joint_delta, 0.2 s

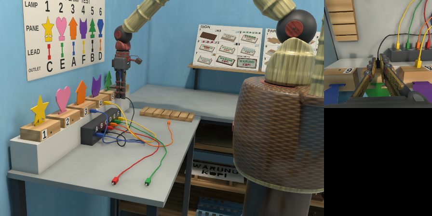R joints 14 47 25 61 0 47 -15, 734 -174 125, 0 0 -100, -2 100 0, 12. Torso joints 342. Base. Camera 206 1171 471, 23 -94 -27, -97 -25 6

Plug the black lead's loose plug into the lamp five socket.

R499513493484501505501488 B500500500
